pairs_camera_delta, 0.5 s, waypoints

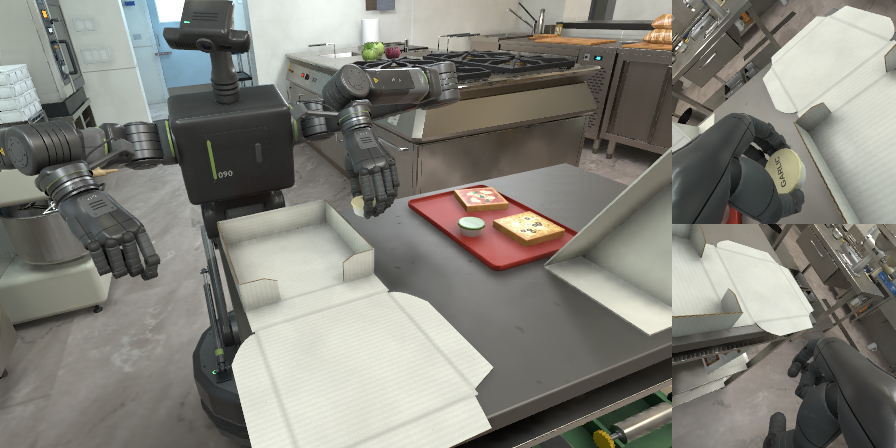R -298 80 625, 9 91 40, 83 15 -53, 27, tips 16 18 106, 16 76 107, 6 44 74, -10 40 66, -22 39 60. L 53 -36 793, 6 88 46, -36 -41 84, 41, tips 15 -20 124, 21 -75 125, 4 -76 125, -12 -70 121, -27 -72 109. Base. Camera 1279, -6 -89 -46

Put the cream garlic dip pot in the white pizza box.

R: position x=-1 y=+0 z=+0 grip=+1 thumb thumb_x=+0 thumb_y=+0 thumb_z=+0 index index_x=+0 index_y=+0 index_z=+0 middle middle_x=+0 middle_y=+0 middle_z=+1 ring ring_x=+0 ring_y=+0 ring_z=+0 little little_x=+0 little_y=+0 little_z=+0 | L: position x=-142 y=+58 z=-74 rotation rx=-0.4 ry=-0.5 rz=+0.0 grip=-15 thumb thumb_x=+1 thumb_y=-9 thumb_z=-2 index index_x=+0 index_y=+8 index_z=-1 middle middle_x=+0 middle_y=+3 middle_z=-1 ring ring_x=+0 ring_y=+0 ring_z=+0 little little_x=+0 little_y=+0 little_z=+0 | base forward=+0 left=+0 turn_left=+0.0
